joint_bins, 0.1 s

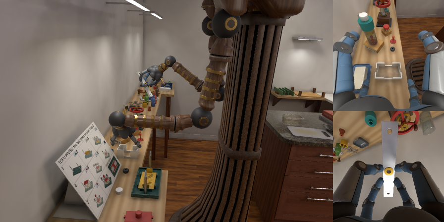R joints 8 -17 14 139 -1 -73 -34, 535 -454 1257, 69 -33 -64, 72 36 59, 44, tips 0 -32 178, 33 2 178, 2 32 177, -31 -2 177. L joints 10 4 -2 90 55 -100 42, 561 80 1069, -2 -81 -58, -73 -39 56, 195, tips 0 113 177, 111 0 178, 0 -112 178, -112 0 178. Torso joints 712. Base. Camera 293 1374 1659, 3 -94 -33, -100 -5 4

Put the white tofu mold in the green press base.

128 128 128 128 128 128 128 38 128 128 128 128 128 128 128 128 128 128 128 128 128 129 128 126 128 128 128 255 128 128 128 128 128 128 128 128 128 128 128 128 128 128 128 128
